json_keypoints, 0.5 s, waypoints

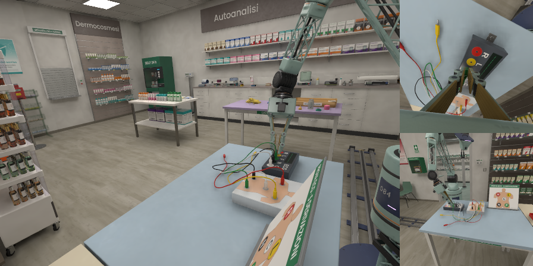R 557 -142 78, 19 40 -90, -95 32 -6, 11. Camera 849 729 451, 7 -95 -30, -100 -5 -6
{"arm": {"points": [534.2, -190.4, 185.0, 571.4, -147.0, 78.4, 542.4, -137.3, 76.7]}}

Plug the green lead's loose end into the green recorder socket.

{"arm": {"points": [536.9, -188.8, 179.9, 568.3, -145.2, 72.1, 549.4, -138.9, 71.0]}}
